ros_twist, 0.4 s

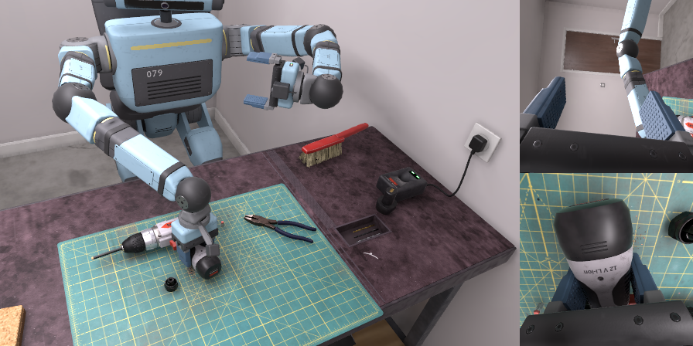R 835 -170 924, 12 -2 -99, 23 -97 5, 53. L 666 29 1268, -63 -78 -2, 8 -4 -100, 94. Camera 1441 -378 1712, -66 39 -64, 44 89 9

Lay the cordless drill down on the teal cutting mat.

right_twist: {linear: {x: 0.001, y: -0.001, z: -0.006}, angular: {x: 0.02, y: 0.00, z: -0.01}}
right_gripper: {position: 0.042}
left_twist: {linear: {x: 0.000, y: 0.000, z: 0.000}, angular: {x: 0.00, y: 0.00, z: 0.00}}
left_gripper: {position: 0.094}
